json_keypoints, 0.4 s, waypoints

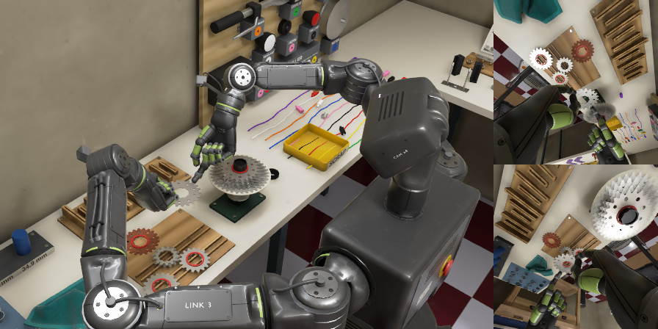R 506 20 225, -8 97 -21, -12 -22 -97, 0, tips 33 78 95, 29 110 121, 5 41 64, -10 37 59, -22 37 54. L 499 93 225, 4 -98 -22, 13 -21 97, 0, tips 33 -78 94, 28 -111 121, 5 -40 64, -10 -38 59, -22 -38 55. Base. Camera -211 768 1067, 47 -62 -63, -77 -64 5
{"right": {"points": [514.9, -96.6, 249.8, 506.8, 22.5, 234.4, 504.4, 18.2, 215.0], "thumb": [33.0, 78.1, 94.5], "index": [28.7, 109.7, 121.3], "middle": [5.2, 40.5, 64.0], "ring": [-9.9, 37.2, 59.1], "little": [-22.0, 37.5, 54.2]}, "left": {"points": [494.2, 210.0, 250.4, 500.1, 90.8, 234.3, 497.5, 95.0, 214.9], "thumb": [32.7, -77.9, 94.2], "index": [28.3, -110.7, 121.2], "middle": [5.4, -40.5, 64.1], "ring": [-10.2, -37.5, 59.1], "little": [-21.7, -37.9, 54.6]}, "base": [0.0, 0.0, 0.000]}

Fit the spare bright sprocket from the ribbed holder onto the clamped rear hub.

{"right": {"points": [514.3, -177.3, 249.1, 500.6, -58.5, 234.8, 498.4, -62.8, 215.4], "thumb": [32.8, 78.2, 94.1], "index": [28.2, 105.4, 122.8], "middle": [5.2, 39.7, 63.9], "ring": [-10.0, 37.4, 59.7], "little": [-21.8, 37.5, 54.1]}, "left": {"points": [482.3, 126.4, 249.4, 492.2, 7.2, 235.2, 489.5, 11.0, 215.8], "thumb": [32.8, -78.1, 94.6], "index": [27.8, -106.3, 122.5], "middle": [5.4, -40.5, 64.2], "ring": [-10.3, -37.9, 58.9], "little": [-21.6, -37.6, 55.1]}}
